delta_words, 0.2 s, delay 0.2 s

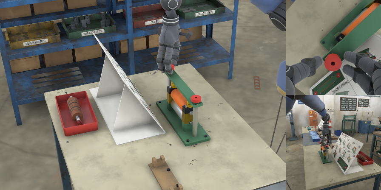R 80 844 1535, -1 100 -1, -46 -1 -89, 41, tips 0 -33 176, 15 30 177, -15 31 178. Base. Camera 1034, -2 54 84, 100 3 0

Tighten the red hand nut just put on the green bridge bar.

R right 0 ccw 43 open 1t500500500i500501500m500500500 B500500500
